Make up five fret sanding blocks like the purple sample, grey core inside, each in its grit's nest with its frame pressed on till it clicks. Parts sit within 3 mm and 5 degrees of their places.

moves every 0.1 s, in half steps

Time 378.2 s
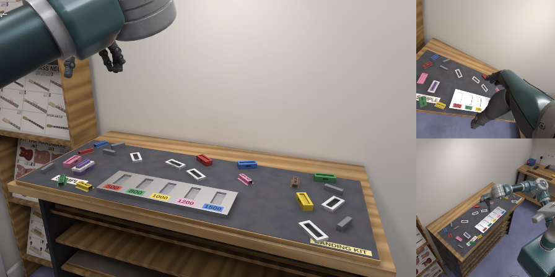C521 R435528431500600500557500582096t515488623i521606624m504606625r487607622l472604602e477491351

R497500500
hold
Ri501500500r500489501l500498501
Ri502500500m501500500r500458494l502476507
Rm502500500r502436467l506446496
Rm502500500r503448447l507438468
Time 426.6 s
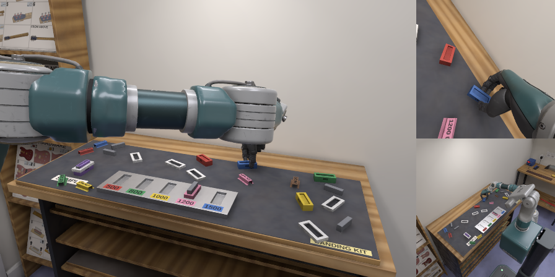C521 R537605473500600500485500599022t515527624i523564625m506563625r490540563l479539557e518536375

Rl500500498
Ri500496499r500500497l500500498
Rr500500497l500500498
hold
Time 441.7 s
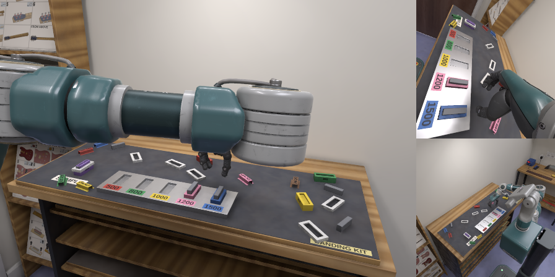C521 R508594438500600499434501575048t515515624i524578625m507578625r490541565l478539559e521530343

R489496550503564500500r500499501
R489496550503562500500
R489496550502562499500
R489498553500564500500
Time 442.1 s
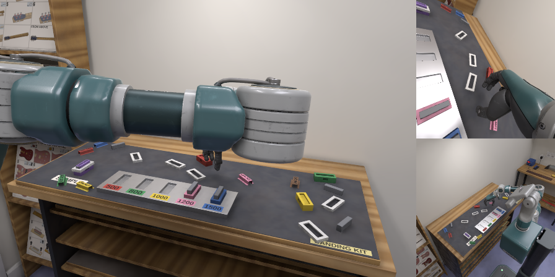C521 R507593449500600500473500596048t515515624i524578625m507578625r490540566l478539559e521530346

R490500552500564500500e501498540
R489500550502564499500e501496546
R489498550502564499500e498500555
R489500550502564499500e495512563
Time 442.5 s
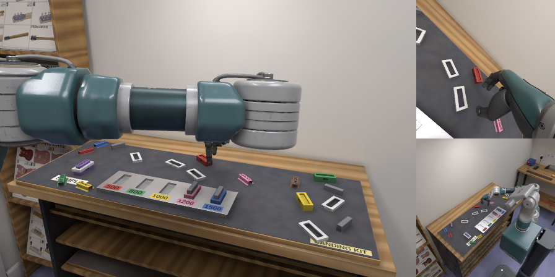C521 R505593460499600500518500598048t515515624i524578625m507578625r490540566l478539559e522530355

R490500552499564498500e491514574
R490502552499564498500e487510580
R490502552502564499500
R491504549502564499500
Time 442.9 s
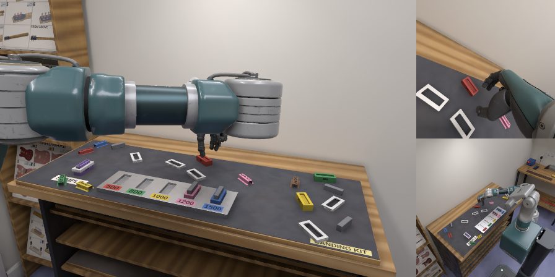C521 R504594471500600500560500580048t515515624i524578625m507578625r490540566l478539559e519532371

R490510544500558500500
R490516539499548498500
R493524526499536498500
R494526515500522500500
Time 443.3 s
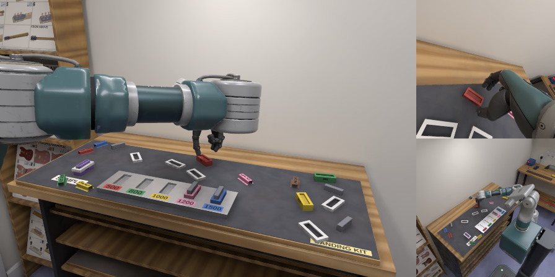C521 R502598478500600500582500557048t515515624i524578625m507578625r490540566l478539559e513536386

R497518505500510500500
hold
hold
hold
R499510498t500505500i500495500m500496500
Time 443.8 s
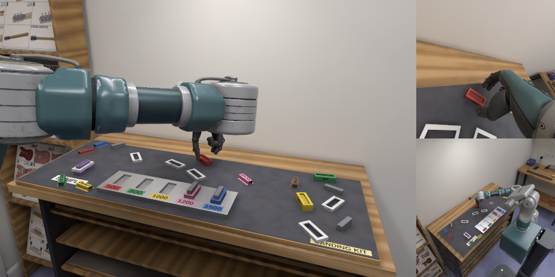C521 R502600479500600500583500555048t515515624i524578625m507578625r490540566l478539559e512537388

R499522498
R499526498t500505500i500495500m500496500e498504501
R499522498t500504500i500495500m500496500
Rt500504500i500495500m500496500
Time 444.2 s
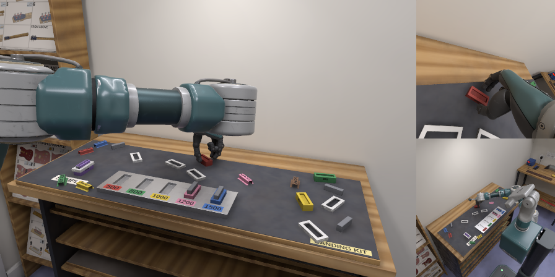C521 R503605479500600500583500556037t515521624i524572625m507573625r490540566l478539559e512538389

R496504498i500495500m500496500
R497498500t500504500i500495500m500496500
Rt500504500i500495500m500496500
Rt500504500i500495500m500496500
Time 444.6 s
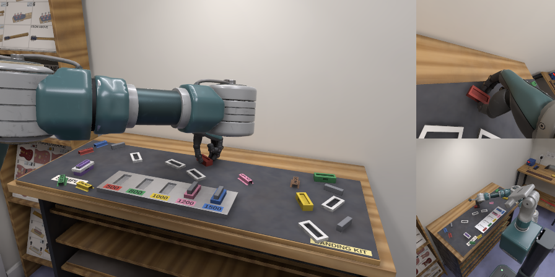C521 R503605479500600500583500556027t515525624i524566625m507568625r490540566l478539559e512538389

Rt500504500i500495500m500496500
Rt500499500i500500499m500496501
Ri500501500m500496501
R497496500t500503500i500498500m499500500
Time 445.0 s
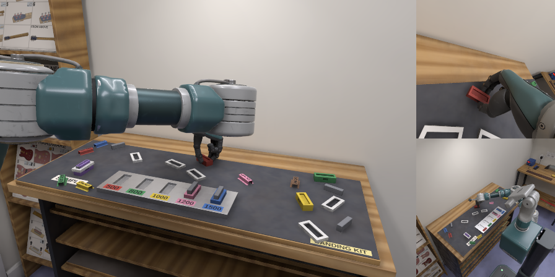C521 R503605479500600500583500556025t515524625i524564625m507564626r490540566l478539559e512538389

R497478500t501510498i499495499m499499498r500500498l501500499
R496462498t501511498i499494499r500500497l501500497
R488462492502490499500m500497499
R477474485500478500500r500500497
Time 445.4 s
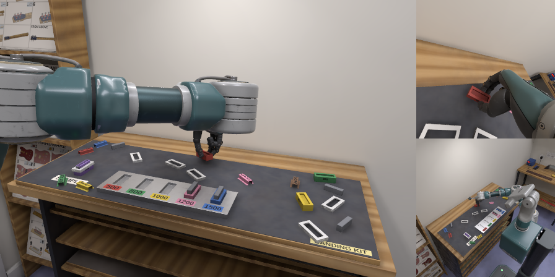C521 R502600478500600500582500558022t515527624i524564626m506565625r490540563l479539557e513536387

R462484479500462500500i499494498r500500497l500500498
R450490473500450500500l500500498
R440494467500440500500r500500497l500501498
R437496463500436500500e518486455
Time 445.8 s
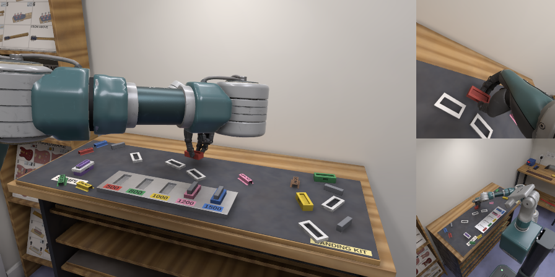C521 R493597473500600500558500581022t515527624i523563625m506564625r490540560l479540555e516535380

R435496465500434500500i500495499r500501498l500501498
R435496465500434500500
R435496465500432500500
R435498465500432500500r500501499l500501499
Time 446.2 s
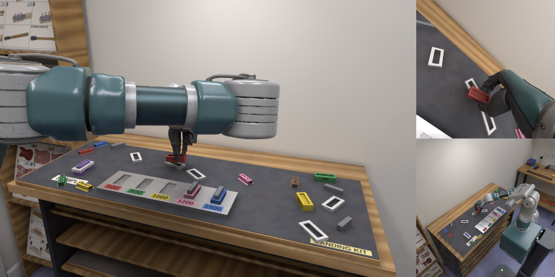C521 R480597466500600500514500599022t515527624i524563626m506564625r490541558l478541553e519533372

R435498465500434500500
R434500463498434501500
R433500464498434501500e502488496
R434500466500434500500
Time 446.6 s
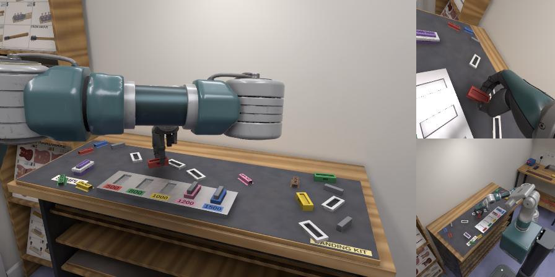C521 R466597459500600500466500594022t515527624i524563626m506564625r490542558l478541552e519532369

R435502465500432500500
R435502465500432500500
R435504465498434501500
R435504465498434501500
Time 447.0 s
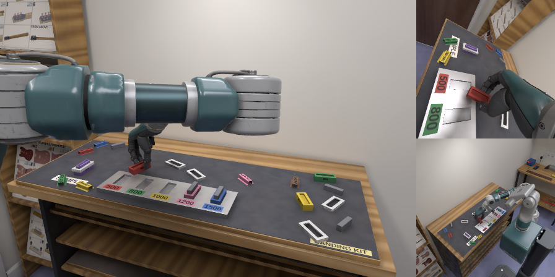C521 R453597452500600500427500568022t515527624i524563626m506564625r490542558l478541552e519532372

R441504468500440500500
R449504472500448500500
R462508479498462501500e492506525
R476510486500476500500
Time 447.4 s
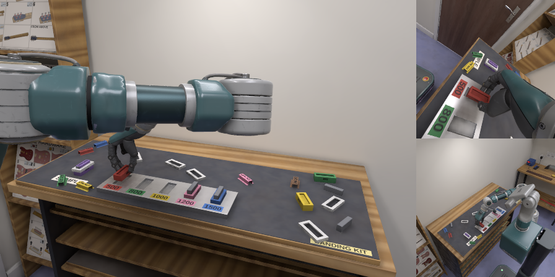C521 R443599446500600500407500537022t515527624i524563626m506564625r490542558l478541552e517534378

R487508493500488500500
hold
hold
hold
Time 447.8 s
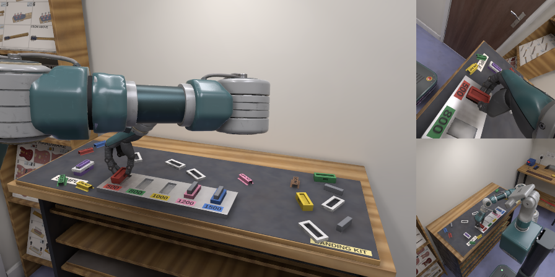C521 R442600445500600500405500531022t515527624i524563626m506564625r490542558l478541552e516534380

R501504504487504506500
R505508509475508510500
R503510507481506508500
R500510503493502503500
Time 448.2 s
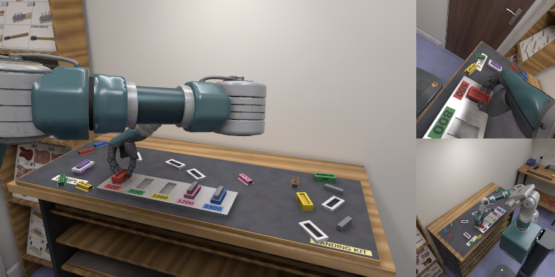C521 R443601446495599489406499535022t515527624i524563626m506564625r490542558l478541552e515536382

R498506501
R499504506502500499500
R498506504506500498500
R496506498509500498500
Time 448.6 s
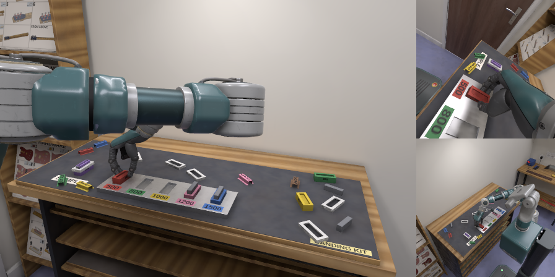C521 R443603447495599489406499535022t515527624i524563626m506564625r490542558l478541552e515537382

R497504497t499508498m500497498
R499502498503500497500
hold
R497500500
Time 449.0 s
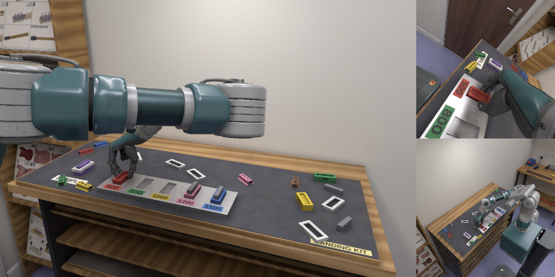C521 R443603447496600492406499535022t515527624i524563626m506564624r490542558l478541552e515537382

Rt500506499i499496499
Rt500502500i500499500m500499500
R497500497t500499500i500501500m500501500
Rt500499500i500502500m500502500
R499498498t500498500i500502500m500502500
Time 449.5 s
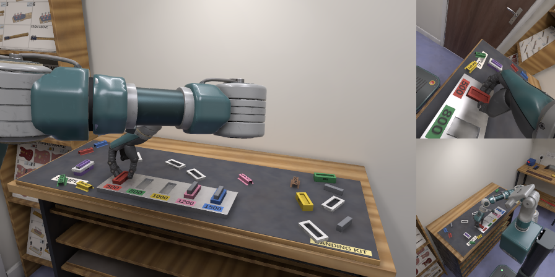C521 R443603447496600493406499535025t515526625i524565626m506565625r490542558l478541552e515537381

Rt500497500i500502500m500503500
R496494498502500499500t500494500i500507500m500506500r500500501l500499501
R496478498509500495500i500508500r500499504l500499504
R494464499514500491500t500497500m500504501l500499503
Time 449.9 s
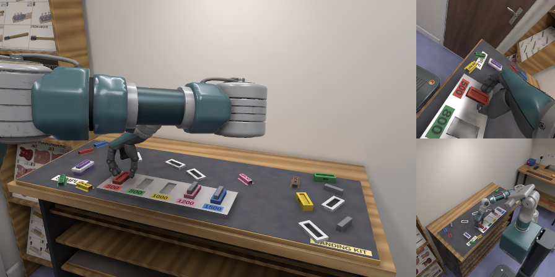C521 R443602447497600495406499535035t515521625i524571626m506571625r490541559l478541554e516536381

R492468512512504493500i499502500m500502501l500500503
R487482531506508498500r500500502e494486521
R480492558500514500500m500501500r500500502l500500502
R474494575500518500500
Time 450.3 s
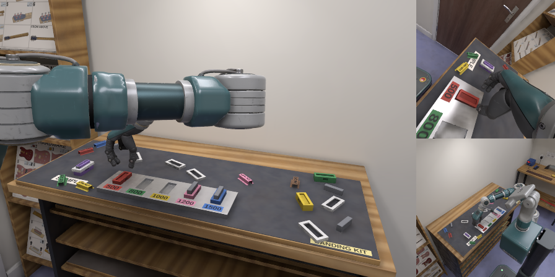C521 R441597453500600500408500540038t515520625i524573626m506573626r490541563l478540557e514533385

R469494589500520500500r500500502
R466494595500522500500r500500502l501500501
R466496597502524499500r500499503l501499502e452494575
R466496597502524499500r500500502
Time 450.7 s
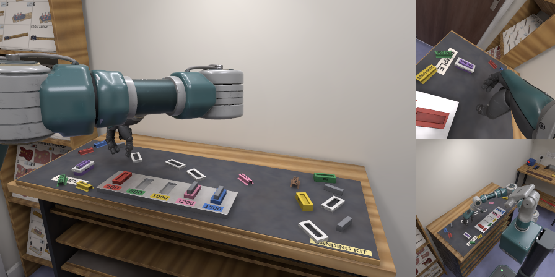C521 R435596473500600499416500554039t515520625i523573626m506573625r490541565l479540558e506532400

R467498596502524499500r500500501
R468500598503524500500
R467502599503524500500
R467504596502524499500e428504563
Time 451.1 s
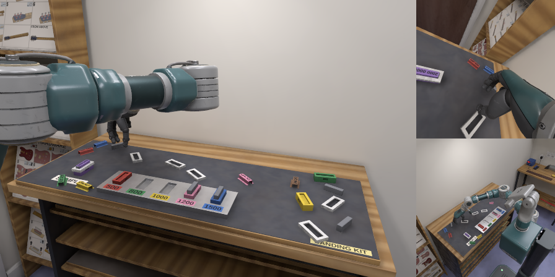C521 R428596494500600499426500567039t515520625i523573626m506573625r490540566l479539559e493533414

R470506586502522499500e428502558
R475508574502518499500e436506544
R482512554503514500500
R488514533503510500500
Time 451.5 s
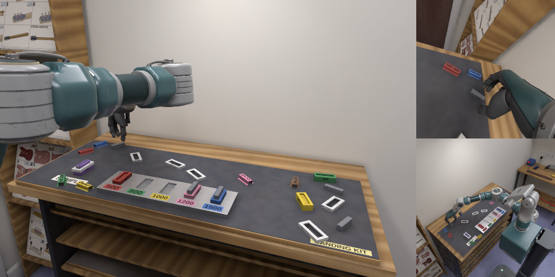C521 R423598510500600499436500576039t515520625i523573626m506573625r490540566l479539559e480534423

R494512512
hold
R497500500
hold
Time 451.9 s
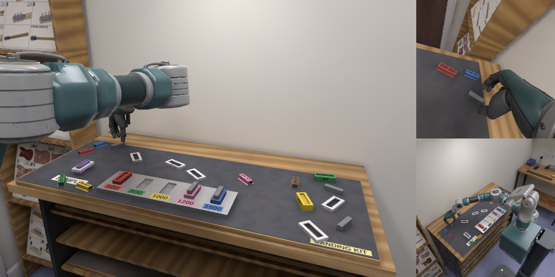C521 R423600512500600500437500578039t515520625i523573626m506573625r490540566l479539559e479535424

R496500498
R497502497t500503500i500495500m500497500
R496512498t500506500i500493500m500495500
R496524501i500493500m500495500
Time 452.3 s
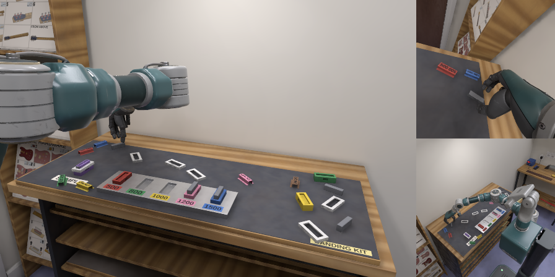C521 R423601512500600500437500578033t515522625i523569626m506571625r490540566l479539559e478536424

R496528501500498500500t500505500i500493500m500495500
R497524500t500505500i500493500m500495500
R497514497t500505500i500493500m500495500
Rt500505500i500493500m500494500
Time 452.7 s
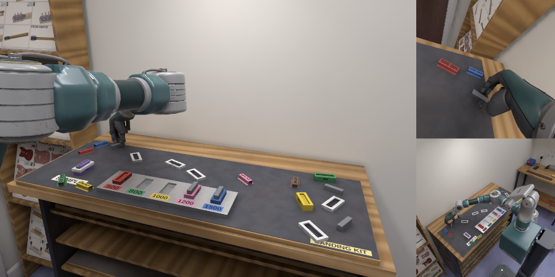C521 R422606512500600500436500577019t515528625i524561626m506565626r490540566l479539559e477539424

R497500497t500505500i500493499m500494500
Rt500505500i500493499m500494500
Rt500505500i500493500m500494500
Rt500500499i500499500m500494500
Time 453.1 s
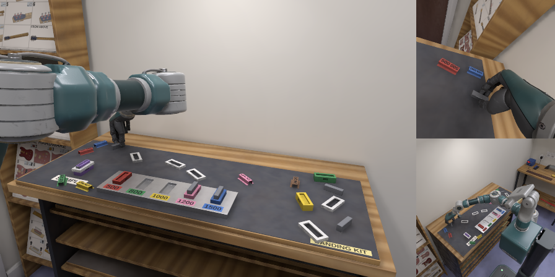C521 R422606512500600500437500577009t515532625i524555626m506558626r490540566l479539559e477539424

Rt500500499m500497499
Rt501508498i499495498r500500499
Rt501513497i499494498r500500497l500500497
hold
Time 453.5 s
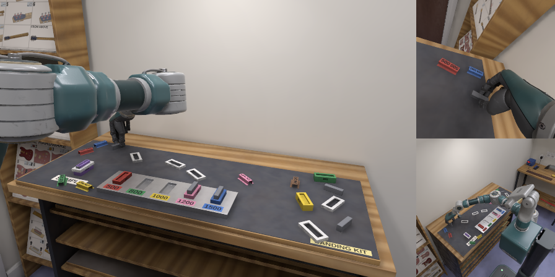C521 R422606512500600500437500577008t515532625i524554626m507556626r490540565l479539559e477539424

R497496500t501510497m499497498r500500497l501500497
R497482500t501509498m499496498r500500497l501501498
R499464496l501501498
R503452482500496500500r500500497l500500498e519470495
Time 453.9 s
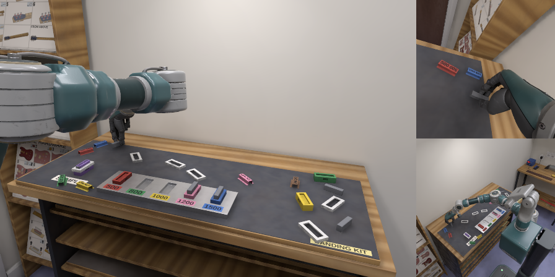C521 R422603512500600500436500577008t514533625i525554626m506557625r491540561l479540555e478537424

R507450464500492500500r500500497l500500498
R515466439499486498500
R520482420499482498500
R524494406500478500500i498494498r499501499l500501499
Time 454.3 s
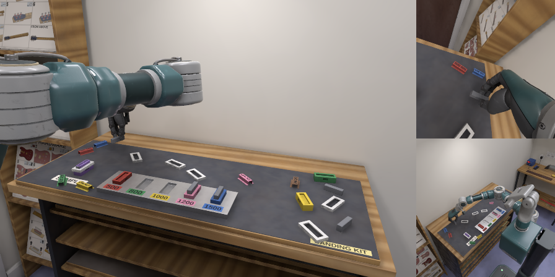C521 R426595501501600500430500571008t514533625i525554626m506557625r491540559l479540553e488532418

R526496399500476500500
R528498395498474501500e565502434
R528498395497474500500r500501499e560498434
R528502395497474500500e554500433
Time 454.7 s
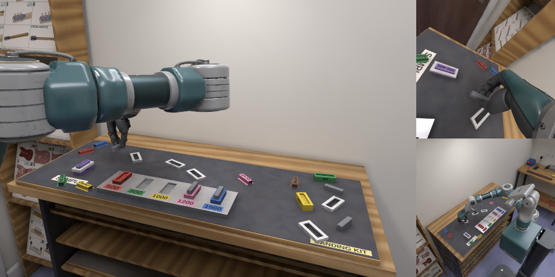C521 R432594480500600501419500558008t514533625i524554626m506557625r490541558l478541553e502531405

R527504393497474500500e552506427
R527504393498474501500e546508427
R527506396500476500500e542506425
R524508406499478498500e536504430
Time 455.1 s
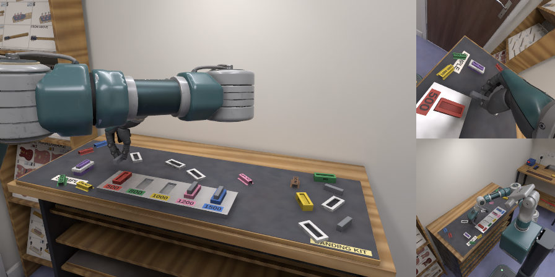C521 R438595458500600501410500543008t514533625i524554626m506557625r490542558l479541552e512532389

R520506420497480500500
R513510443497484500500
R508512465
R502510483500496500500
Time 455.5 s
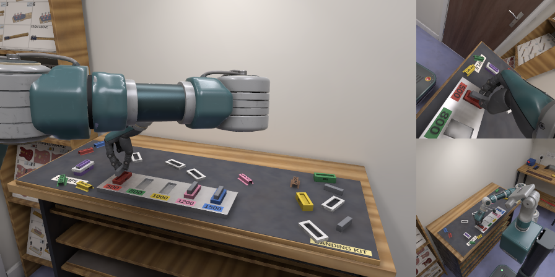C521 R442597446500600500406500533008t514533625i524554626m506557625r490542558l479541552e516533380

R499504493
hold
R499498498497500500500
hold
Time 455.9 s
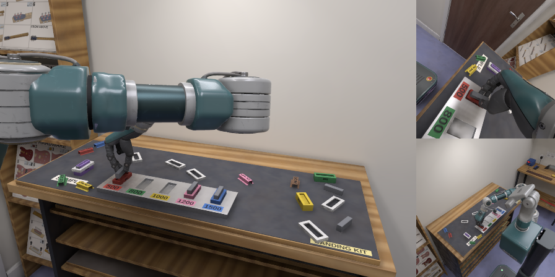C521 R442598445500600500405500532008t514533625i524554626m506557625r490542558l479541552e516533379

R497500500500500500500
hold
hold
R498504501493512503500
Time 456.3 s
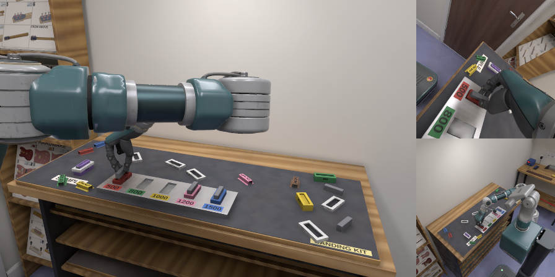C521 R442598445500600500405500532008t514533625i524554626m506557625r490542558l479541552e516533379

R498508504485522510500
R498510504489518509500
R498510501
R500506503
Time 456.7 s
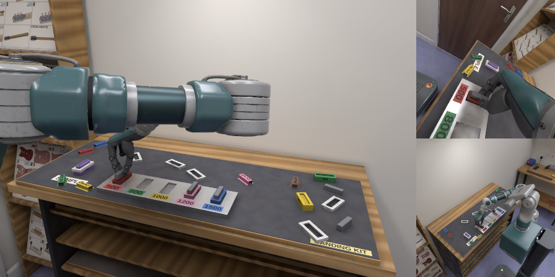C521 R442600446495600493409498542008t514533625i524554626m506557625r490542558l479541552e516535379

R501504507502500499500
R498504504507500497500
R495504497512500496500
R496502495510500497500
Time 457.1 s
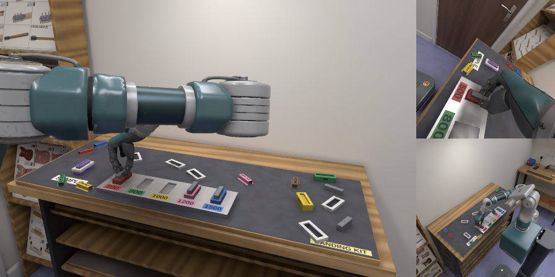C521 R442601446496600498409498542008t515532625i524554626m506556625r490542558l479541552e516535378

hold
hold
hold
R497500497t501505499i499497499m500499500
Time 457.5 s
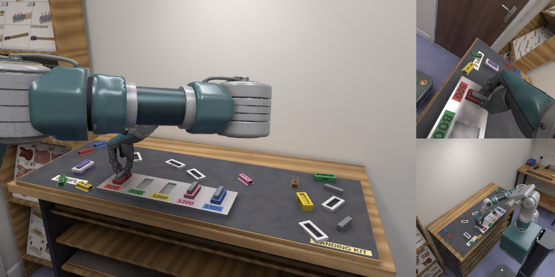C521 R442601446497600499409497542008t515532625i524554626m506556625r490542558l479541552e517535378

Rt499500500i500500501m500499500
Rt500499500i500501500m500501500
R496498498t500498500i500501500m500502500
Rt500498500i500503500m500503500
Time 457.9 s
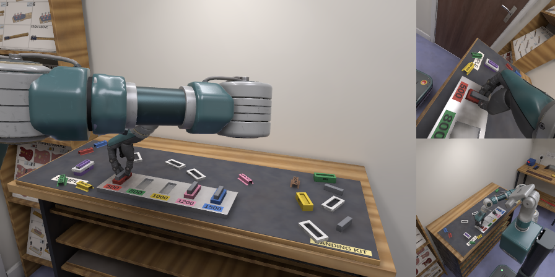C521 R442601446497600499409497542012t514530625i524556627m506558626r490542558l479541552e517535378

R496492498t500498500i500503500m500503500
R497476500502500496500t501493500i500512499m500508500r500500502l500499502e501480502
R496462501502500493500t501489499i500516499m500513500r500500504l500498503e501472504
R486466511501502494500t501492499i500513499m500511500r500499503l501498503e495482517
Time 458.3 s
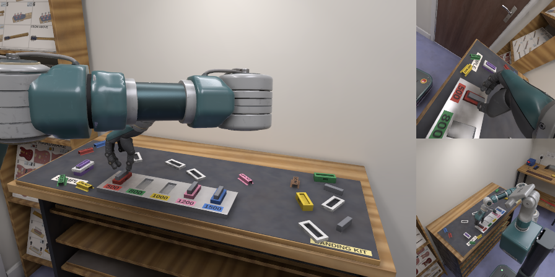C521 R442596446500600500409500542031t515522625i524569626m506568626r490542560l478540555e517532378

R473480527499506498500t500497500l501498503
R458490547499510498500r500500502l501499503
R445492562500512500500t500501500r500500502l500500502
R433492572500512500500r500500502
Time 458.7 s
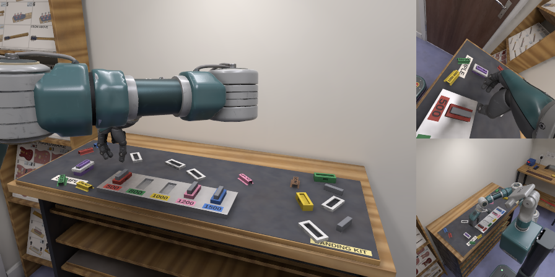C521 R433593457500600499412500548036t515521625i524572625m506572626r490541563l479538558e512531389

R429494578502514499500r500500502l500500501e451494583
R428496579502516499500r500500502l500500502e443490585
R428496579503516500500r500500502
R429498581501516502500l500501501
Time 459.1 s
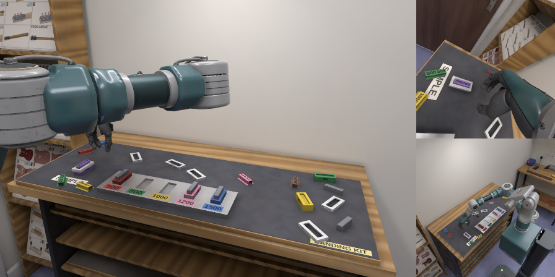C521 R418593474500600500418500557036t515521624i524572625m506572626r490541565l478538559e500530407

R429500581503516500500r500499501
R428504579502514499500
R428504579502514499500e420506560
R435512573500514500500e422508550
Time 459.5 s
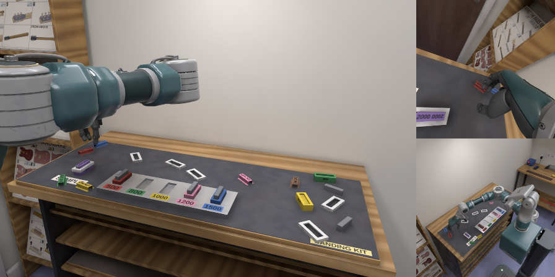C521 R404593491500600499424501565036t515521624i524572625m506572626r490540566l478539560e484531421

R445522562503512500500e427510543
R461532541503510500500e447522527
R475528526e464522516
R489518512
